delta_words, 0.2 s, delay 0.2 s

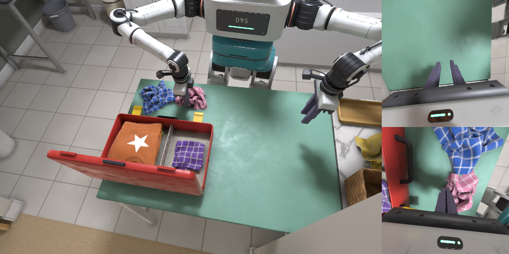R -104 894 659, 2 100 1, 19 -1 98, 2. L 352 780 481, -13 99 2, 19 0 98, 30. Base. Camera 932, -8 86 50, 100 9 0

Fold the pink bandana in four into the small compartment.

R right 6 up 53 away 3 tipright 1 open 1 L right 0 B500500500
